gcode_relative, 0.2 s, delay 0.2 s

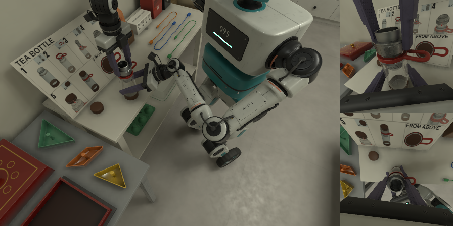R 481 -180 179, 0 0 -100, -89 -46 0, 61. L 496 -188 71, 77 -46 -44, -51 -86 0, 67. Base. Camera 591 416 718, -26 -48 -84, -87 49 -1

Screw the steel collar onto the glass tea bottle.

T1 G91 G1 X-0.5 Y0.3 Z-0.3 A0.1 B0.2 C-21.7 S47.9
T2 G91 G1 X0.0 Y0.0 Z0.0 A0.0 B0.0 C0.0 S52.7
